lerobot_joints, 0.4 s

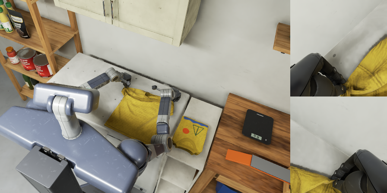R joints 10 54 -37 47 10 -54 28, 730 -169 20, 11 -1 -99, 99 -11 11, 0, tips 14 43 124, 22 51 126, 2 49 125, -13 47 121, -27 49 109. L joints 22 57 -60 57 34 -55 20, 692 149 23, 5 -1 -100, -99 14 -5, 0, tips 15 -37 126, 21 -51 126, 4 -52 126, -13 -47 122, -28 -49 109. Torso joints 599. Base. Camera -236 -373 1211, 59 24 -77, 44 -90 5
{"right_j1.pos": 10.0, "right_j2.pos": 53.9, "right_j3.pos": -37.3, "right_j4.pos": 46.9, "right_j5.pos": 10.4, "right_j6.pos": -54.3, "right_j7.pos": 28.3, "right_grip.pos": 0, "right_thumb_x.pos": 13.7, "right_thumb_y.pos": 42.8, "right_thumb_z.pos": 124.4, "right_index_x.pos": 22.1, "right_index_y.pos": 51.3, "right_index_z.pos": 126.0, "right_middle_x.pos": 1.8, "right_middle_y.pos": 48.7, "right_middle_z.pos": 125.4, "right_ring_x.pos": -12.8, "right_ring_y.pos": 46.9, "right_ring_z.pos": 121.2, "right_little_x.pos": -27.2, "right_little_y.pos": 48.8, "right_little_z.pos": 108.8, "left_j1.pos": 22.2, "left_j2.pos": 56.7, "left_j3.pos": -59.9, "left_j4.pos": 57.0, "left_j5.pos": 33.8, "left_j6.pos": -54.5, "left_j7.pos": 20.0, "left_grip.pos": 0, "left_thumb_x.pos": 15.2, "left_thumb_y.pos": -37.4, "left_thumb_z.pos": 125.6, "left_index_x.pos": 21.1, "left_index_y.pos": -51.5, "left_index_z.pos": 126.0, "left_middle_x.pos": 4.4, "left_middle_y.pos": -52.0, "left_middle_z.pos": 125.5, "left_ring_x.pos": -12.5, "left_ring_y.pos": -46.9, "left_ring_z.pos": 121.7, "left_little_x.pos": -27.5, "left_little_y.pos": -48.5, "left_little_z.pos": 109.0, "t1.pos": 598.7, "forward.pos": 0.0, "left.pos": 0.0, "turn_left.pos": 0.0}

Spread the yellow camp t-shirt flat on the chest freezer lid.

{"right_j1.pos": 10.0, "right_j2.pos": 53.8, "right_j3.pos": -37.3, "right_j4.pos": 47.0, "right_j5.pos": 10.4, "right_j6.pos": -54.4, "right_j7.pos": 28.3, "right_grip.pos": 0, "right_thumb_x.pos": 19.1, "right_thumb_y.pos": 74.3, "right_thumb_z.pos": 108.1, "right_index_x.pos": 19.1, "right_index_y.pos": 31.3, "right_index_z.pos": 117.0, "right_middle_x.pos": 4.7, "right_middle_y.pos": 39.2, "right_middle_z.pos": 120.3, "right_ring_x.pos": -12.8, "right_ring_y.pos": 47.6, "right_ring_z.pos": 122.0, "right_little_x.pos": -27.0, "right_little_y.pos": 48.7, "right_little_z.pos": 108.7, "left_j1.pos": 20.8, "left_j2.pos": 57.4, "left_j3.pos": -59.3, "left_j4.pos": 54.3, "left_j5.pos": 34.1, "left_j6.pos": -52.6, "left_j7.pos": 19.4, "left_grip.pos": 0, "left_thumb_x.pos": 19.2, "left_thumb_y.pos": -73.1, "left_thumb_z.pos": 108.8, "left_index_x.pos": 18.8, "left_index_y.pos": -31.4, "left_index_z.pos": 117.0, "left_middle_x.pos": 4.9, "left_middle_y.pos": -44.1, "left_middle_z.pos": 121.3, "left_ring_x.pos": -12.5, "left_ring_y.pos": -47.6, "left_ring_z.pos": 121.7, "left_little_x.pos": -27.5, "left_little_y.pos": -49.3, "left_little_z.pos": 109.0, "t1.pos": 598.8, "forward.pos": -0.1, "left.pos": 0.0, "turn_left.pos": 0.0}
